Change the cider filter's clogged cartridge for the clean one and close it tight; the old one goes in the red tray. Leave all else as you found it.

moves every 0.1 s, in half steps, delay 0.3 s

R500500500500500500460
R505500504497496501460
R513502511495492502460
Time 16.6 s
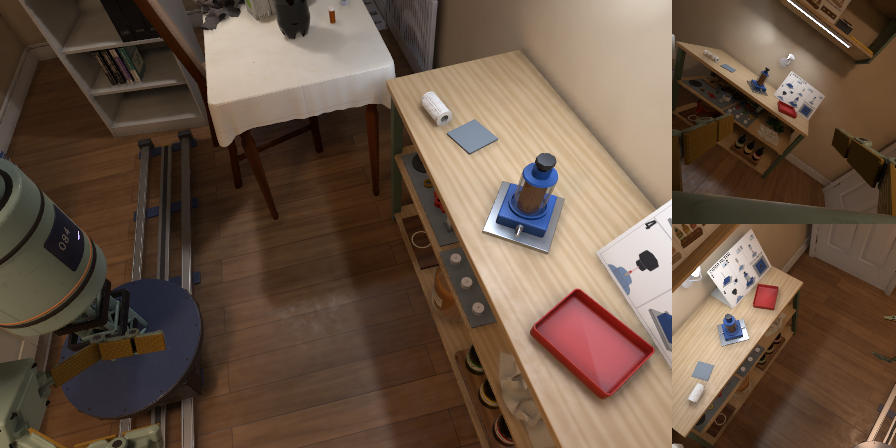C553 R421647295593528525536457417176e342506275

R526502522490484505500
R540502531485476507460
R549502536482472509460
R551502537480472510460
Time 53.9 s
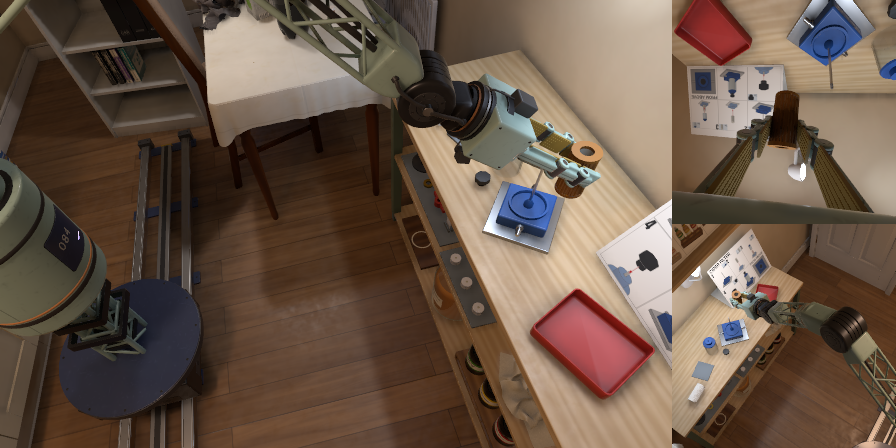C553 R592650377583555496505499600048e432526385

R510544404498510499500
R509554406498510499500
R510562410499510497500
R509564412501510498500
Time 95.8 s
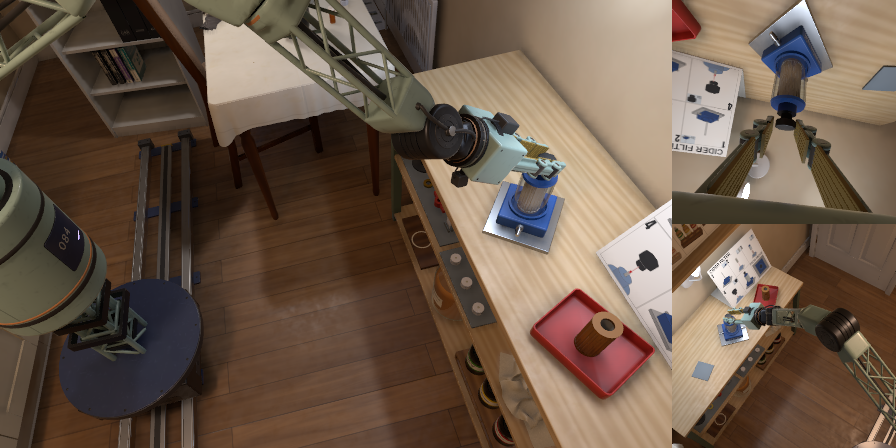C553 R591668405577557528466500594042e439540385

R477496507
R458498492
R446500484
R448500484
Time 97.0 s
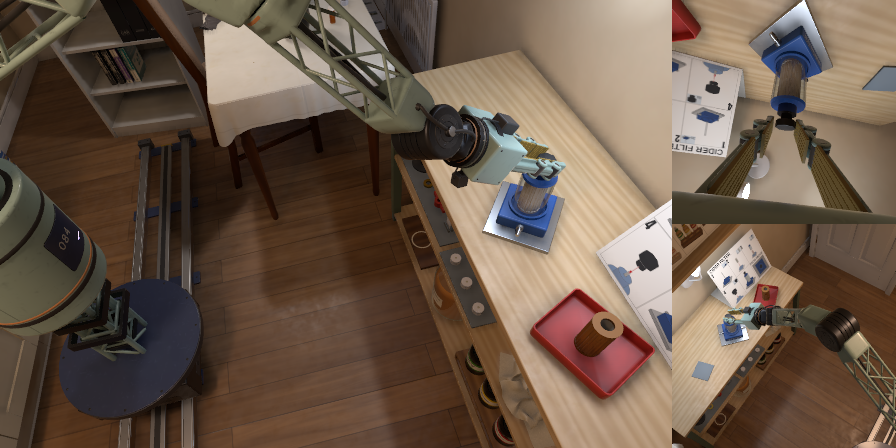C553 R589669404577557528466500594042e438538384

R477498507
R458498492
R446500484
R446502484
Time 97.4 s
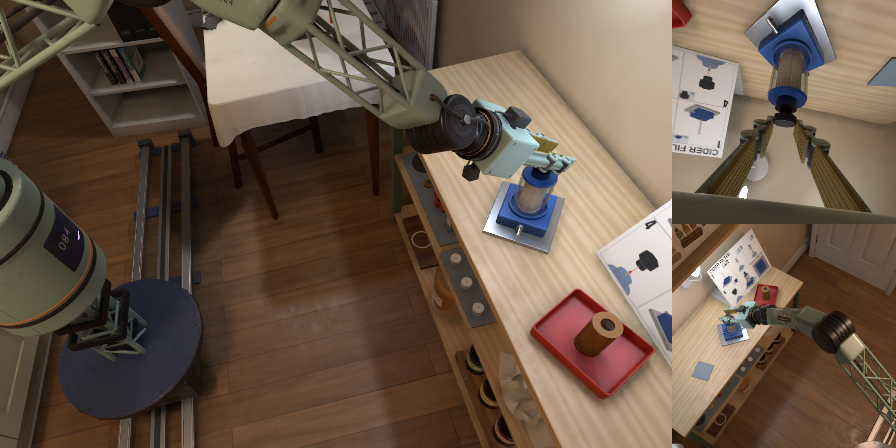C553 R592669407578557527466500594042e440541387

R470502481
R494504481
R523502493
R537500509
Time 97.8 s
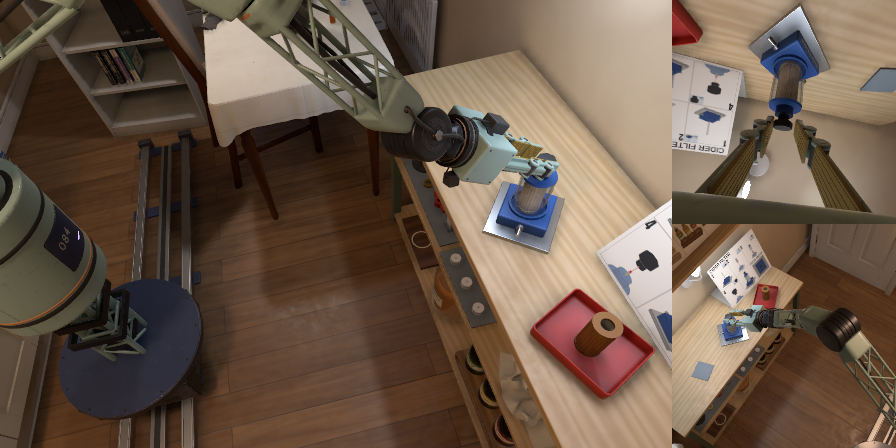C553 R584668404579556527467501594041e437535385

R531502513
R513502511
hold
hold
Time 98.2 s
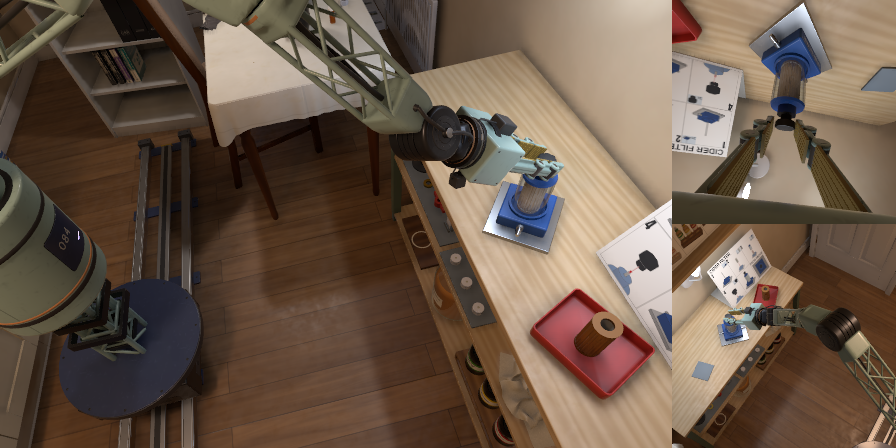C553 R588669404577557528466500594042e438537384

hold
R500500500500500500460
hold
hold
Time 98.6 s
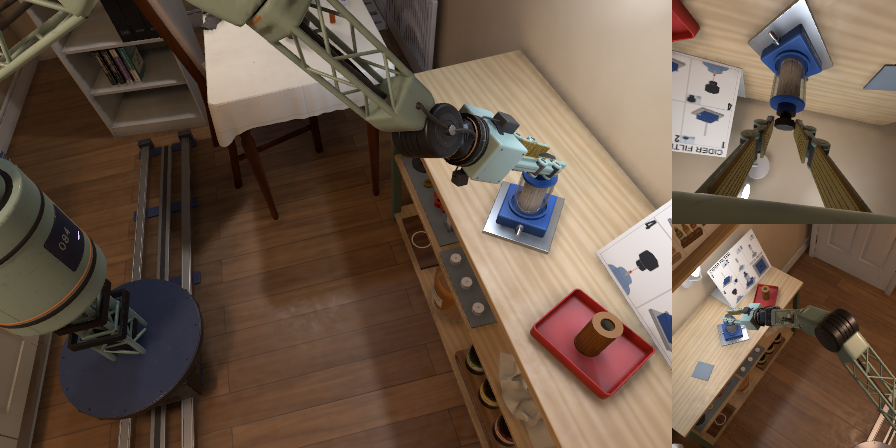C553 R589669404578557528466500594041e439538385

hold
hold
hold
R500498500500506500500
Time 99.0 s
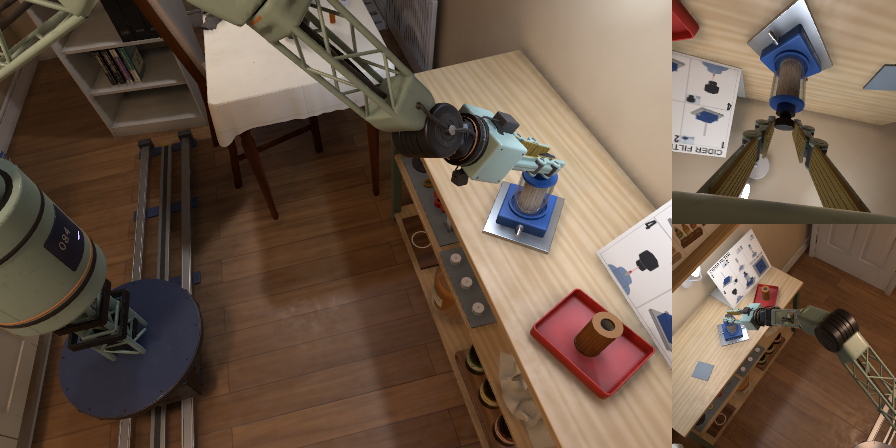C553 R588669405578557528466500594036e439538385

R500498500500512500500
R500498500500518500500
R502498501500522500500
R501498503500522500500
R501498503501522503500
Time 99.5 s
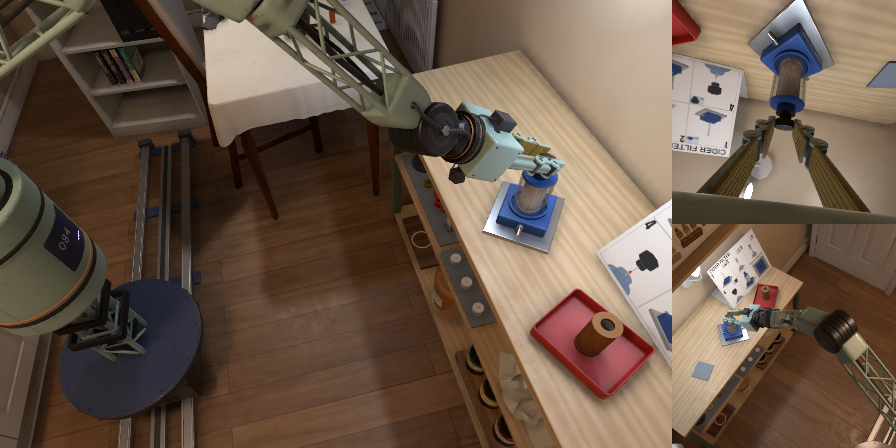C553 R588669405579556524471500596036e438538387

R499500502501520503500
R500500500502522501500
R500500500503522499500
R500500500504522501500
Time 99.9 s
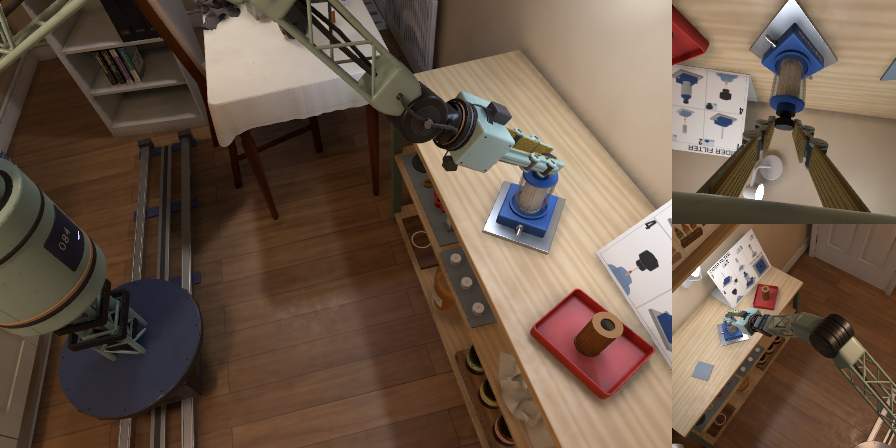C553 R589669405582557509488502599036e437536395

R500500500504520501500
R500500500502520501500
R500500500503522499500
R500500500501524496500
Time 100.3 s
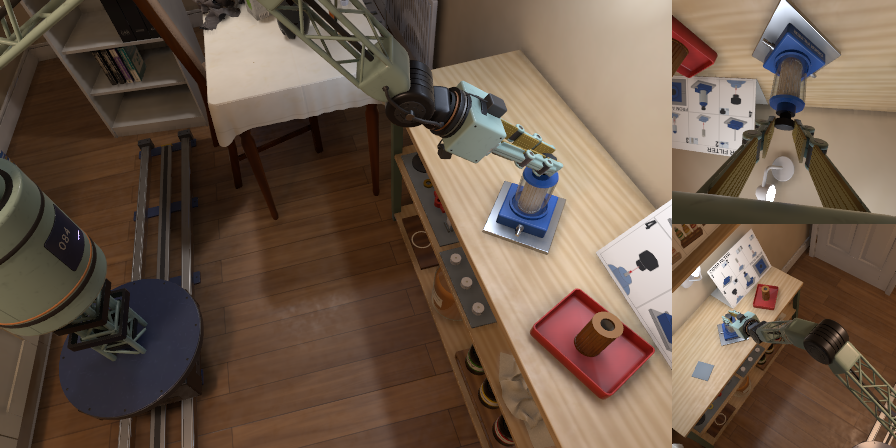C553 R589669405583556498501501600036e437536401

R500500500502526501500
R500500500502526501500
R498500499501526496500
R498500499502526494500
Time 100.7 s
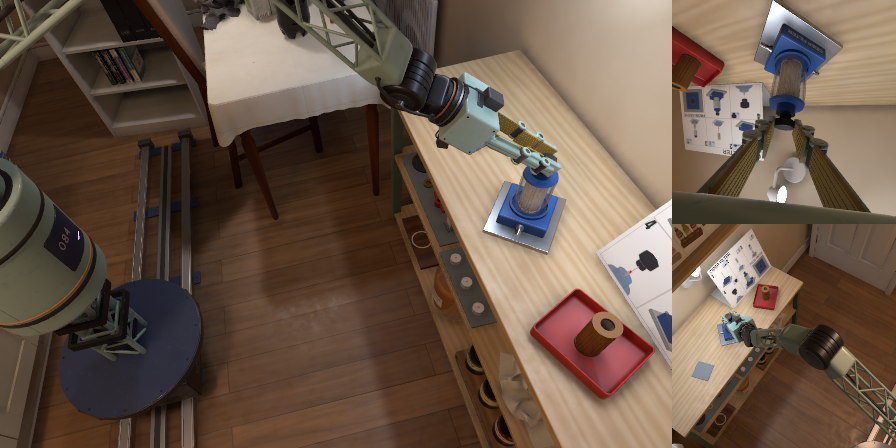C553 R589669406581556486517501599036e437537407

R501498498502526501500
R501500498502526501500
R501500498499520491500
R499500497499516496500
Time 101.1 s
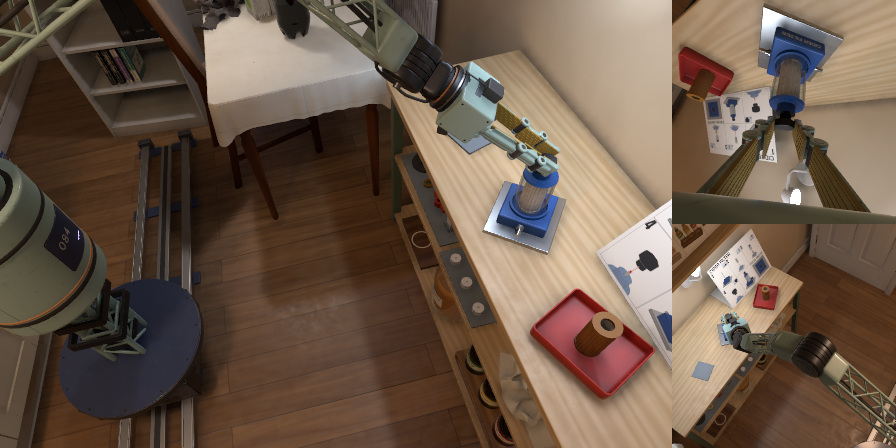C553 R589669406575559469537502593036e438541417

R499500497501510503500
hold
hold
hold
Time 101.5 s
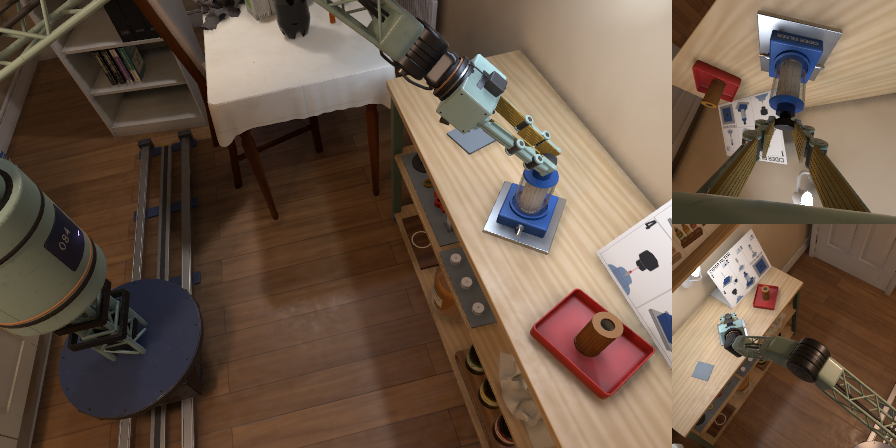C553 R589669406572558462546501589036e439544421

R499500496502502505534
hold
hold
hold
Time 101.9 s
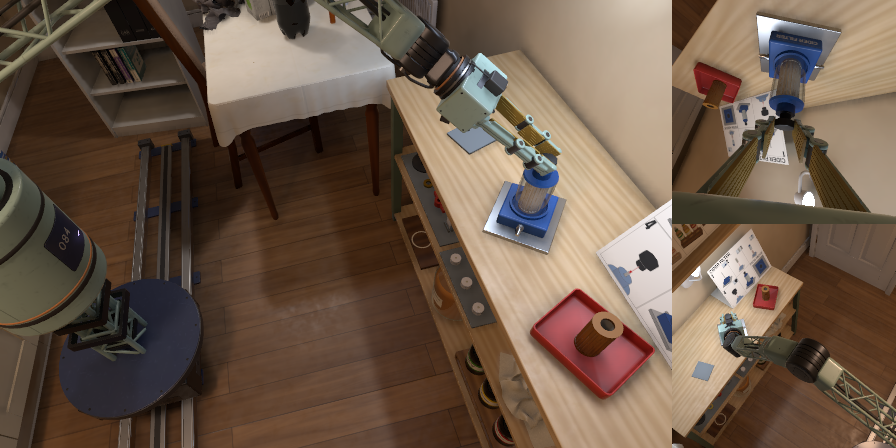C553 R589669406572558461547500588036e439545421

hold
hold
R499498502
R494492504
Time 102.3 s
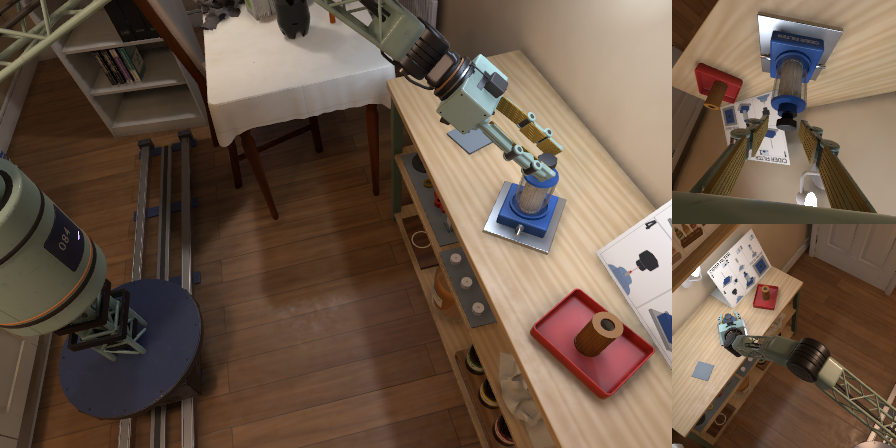C553 R589669405573557461547500588068e439545421

R489482507
R479468512
R471456516
R461448520
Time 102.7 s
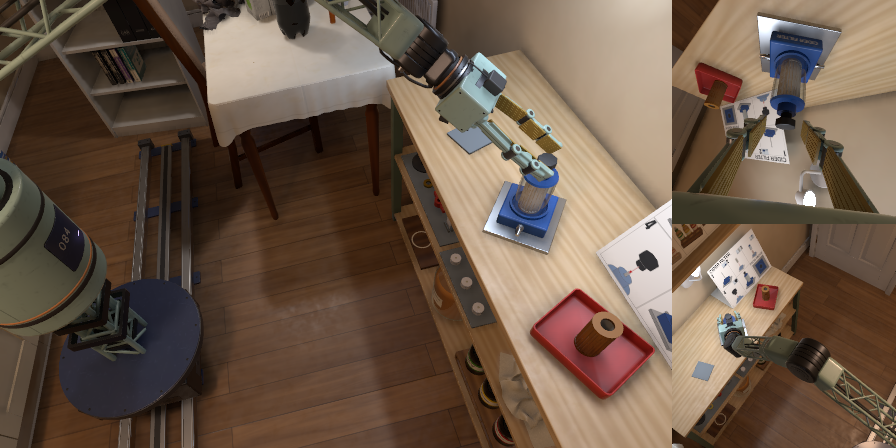C553 R588668406573556461547500588070e438544421

R455446525499502502500
R446440528
R442434533
R445438530
